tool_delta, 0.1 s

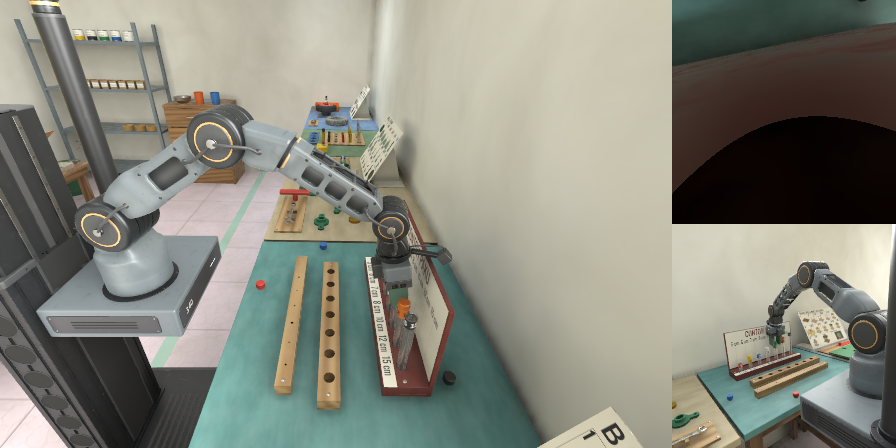R 147 476 534, 19 98 0, 1 0 -100, 35. Base. Camera 1388, 1 50 87, 100 -2 0

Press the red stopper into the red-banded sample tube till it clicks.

R500500499500500500500
